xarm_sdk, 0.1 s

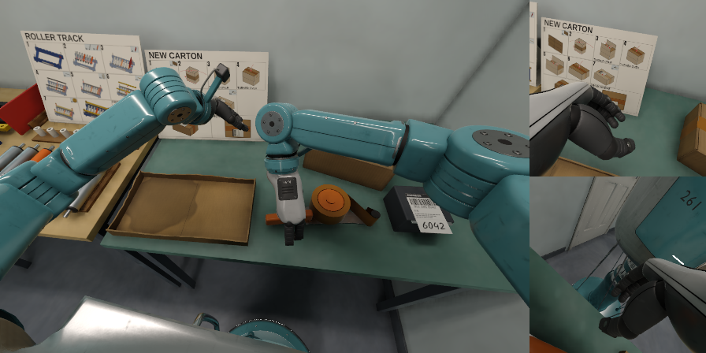R 367 0 139, 4 -9 -100, -97 -22 -2, 38, tips 15 20 124, 21 73 125, 4 73 125. L 574 171 222, 30 -62 -73, -76 -62 21, 30, tips 15 -24 125, 21 -69 125, 4 -69 125. Base. Head 12 52. Camera 152 16 572, 60 13 -79, 21 -98 0
right.set_servo_cartesian([367.1, -0.4, 138.5, -178.8, -5.6, -77.1])
right.set_gripper_position(334)
right.move_thumb(15.0, 20.3, 124.3)
right.move_index(20.6, 72.8, 125.4)
right.move_middle(3.8, 73.4, 125.0)
left.set_servo_cartesian([573.7, 171.4, 222.4, 163.9, -40.7, -40.0])
left.set_gripper_position(263)
left.move_thumb(15.1, -24.4, 124.6)
left.move_index(21.2, -69.3, 125.5)
left.move_middle(4.1, -68.9, 125.4)
base.move(0.0, 0.0, 0.0)
head.move(12.0, 52.0)

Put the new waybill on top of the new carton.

right.set_servo_cartesian([366.0, -0.9, 138.7, -178.7, -5.5, -77.1])
right.move_thumb(15.3, 20.5, 124.3)
right.move_middle(3.8, 72.6, 124.9)
left.set_servo_cartesian([572.7, 170.9, 222.8, 164.0, -40.7, -40.1])
left.set_gripper_position(259)
left.move_thumb(15.2, -24.4, 124.6)
left.move_middle(4.0, -69.1, 125.5)
base.move(-44.4, -24.1, -1.7)
head.move(11.9, 52.0)
